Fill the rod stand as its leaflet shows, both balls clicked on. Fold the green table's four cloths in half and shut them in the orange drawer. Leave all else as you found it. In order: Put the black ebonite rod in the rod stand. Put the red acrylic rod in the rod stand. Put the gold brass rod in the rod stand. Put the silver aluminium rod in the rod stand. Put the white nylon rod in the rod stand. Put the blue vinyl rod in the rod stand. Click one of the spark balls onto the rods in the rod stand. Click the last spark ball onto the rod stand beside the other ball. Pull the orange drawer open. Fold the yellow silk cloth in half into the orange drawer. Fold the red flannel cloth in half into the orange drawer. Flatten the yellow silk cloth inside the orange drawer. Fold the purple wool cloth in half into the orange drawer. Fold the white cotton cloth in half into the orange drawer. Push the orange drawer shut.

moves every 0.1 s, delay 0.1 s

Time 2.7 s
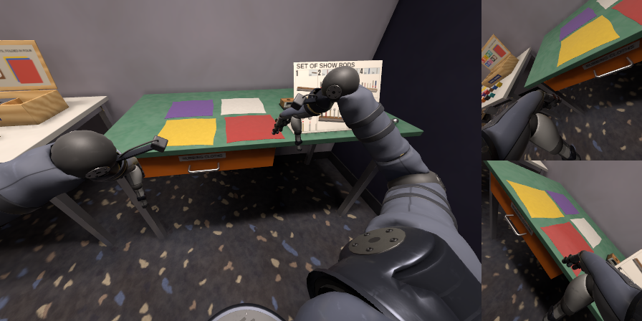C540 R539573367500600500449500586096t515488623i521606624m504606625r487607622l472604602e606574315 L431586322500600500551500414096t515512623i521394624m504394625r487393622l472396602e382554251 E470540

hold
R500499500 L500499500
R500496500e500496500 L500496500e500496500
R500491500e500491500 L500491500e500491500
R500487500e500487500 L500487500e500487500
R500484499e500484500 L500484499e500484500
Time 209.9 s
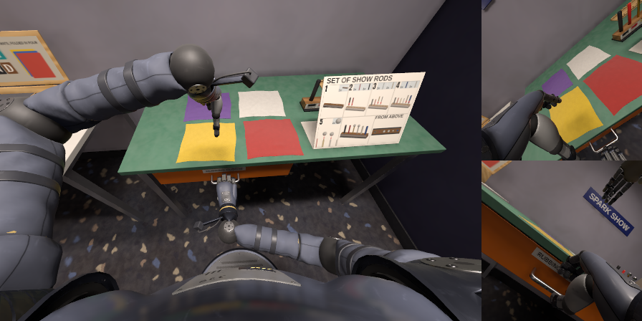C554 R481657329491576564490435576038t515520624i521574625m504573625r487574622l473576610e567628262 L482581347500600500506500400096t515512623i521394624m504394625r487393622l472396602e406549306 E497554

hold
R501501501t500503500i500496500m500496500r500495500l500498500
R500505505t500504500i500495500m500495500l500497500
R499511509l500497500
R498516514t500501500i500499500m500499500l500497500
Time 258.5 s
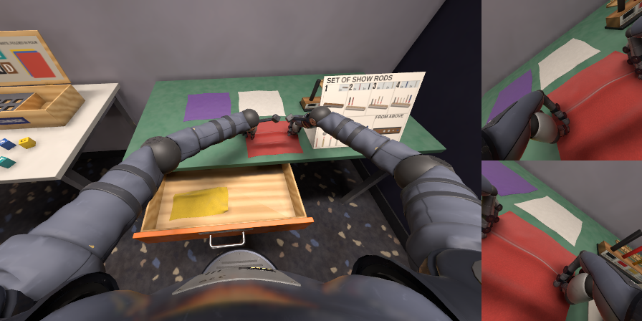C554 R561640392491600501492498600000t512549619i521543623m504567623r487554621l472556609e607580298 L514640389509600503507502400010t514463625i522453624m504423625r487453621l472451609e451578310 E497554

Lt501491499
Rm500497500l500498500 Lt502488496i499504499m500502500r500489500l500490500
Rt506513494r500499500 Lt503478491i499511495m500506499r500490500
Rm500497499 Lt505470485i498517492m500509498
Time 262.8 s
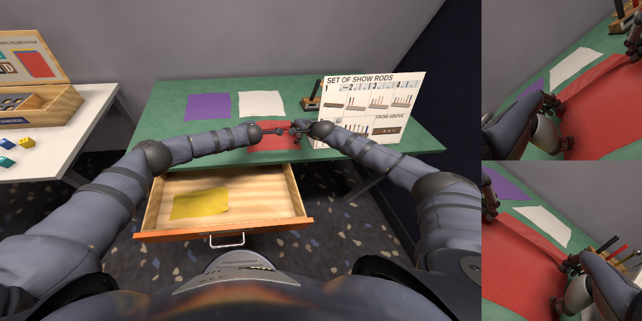C554 R565638387495597522493478597057t515513624i521585625m504585625r488586621l473588609e615583288 L513638383501598522508522403055t516485624i521415626m504415625r488414622l472412609e444580310 E497554

R502503483t500491500 L501503487t500512500
R502503483t500490500 L501504487t500512500
R502503484t499490500 L501504488t500513499
R501503486t499490499 L501504490t499513499
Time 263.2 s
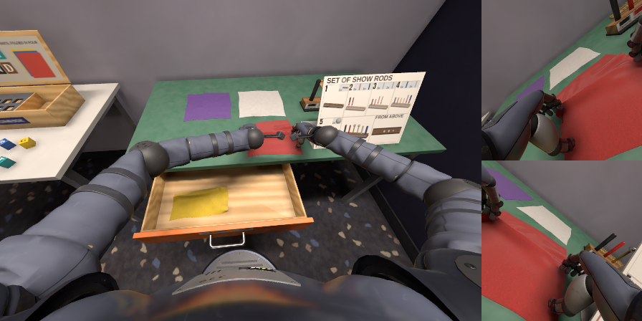C554 R565638380495597522493478597059t516511625i521585625m504585625r488586621l473588609e618583284 L513638379501598522509522403058t515488624i521415626m504415625r488414622l472412609e442581309 E497554

R501504489t499490499 L501504491t499513499
R501504492 Lt499513500
Rt499491500 L500504496t500508500i500499500r500503500l500503500
Lt500498501i500501500m500502500r500505500l500505500
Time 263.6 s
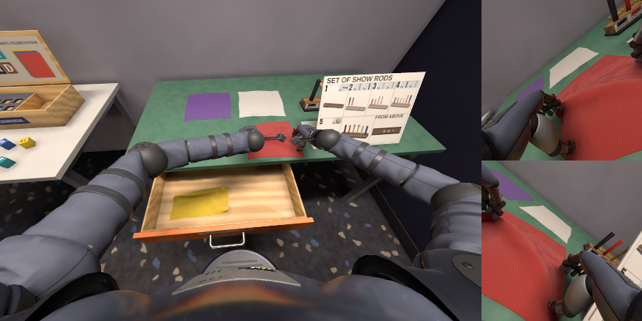C554 R566638377495597522493478597061t515509624i521585625m504585625r488586621l473588609e620582281 L513638376502598522509522403061t515491624i521415626m504415625r488414622l472412609e441582309 E497554

Lt501492500i500504500m500503500
Lt501491500i500505500m500504500r500504500l500503500
Lt501494500r500504500l500503500
Li500503500m500504500r500505500l500504500
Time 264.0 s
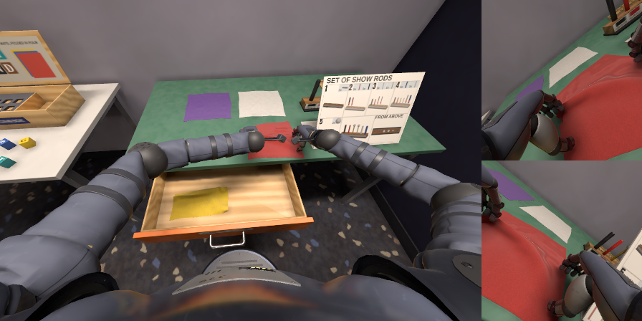C554 R565638377495597522493478597063t515508624i521585625m504585625r488586621l473588609e621582281 L513638375502598521508521403053t515486625i521419626m504418625r488420622l472418609e441582309 E497554

Lr500504500l500504500
Lm500503500r500503500l500504500
Li500501500r500503500l500503500
Lm500502500l500502500
Rt499493499 Lt501497500r500502500l500502500
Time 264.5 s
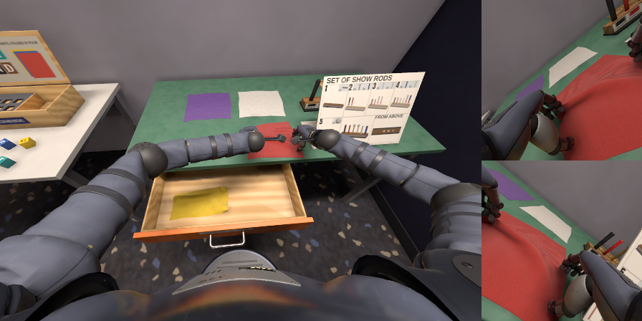C554 R565638377495597522493478597063t515508624i521585625m504585625r488586621l473588609e620582281 L513638375502598521508521403049t515486625i521422626m504422625r488426622l472424609e441582309 E497554

Li500488500
hold
Rt499494500 Li501488500
Li501488499
Li501488498
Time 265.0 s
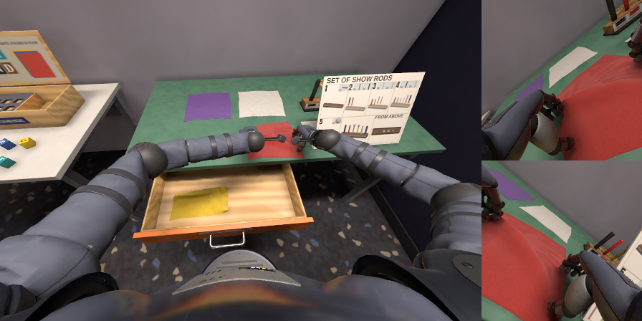C554 R565638377495597522493478597063t515507624i521585625m504585625r488586621l473588609e620582281 L513638375502598521508521403055t515486625i521410626m504423625r488427622l472425609e441582309 E497554

Li500488497
Li501488497
Li501488496
Rt500495500 Li501489495
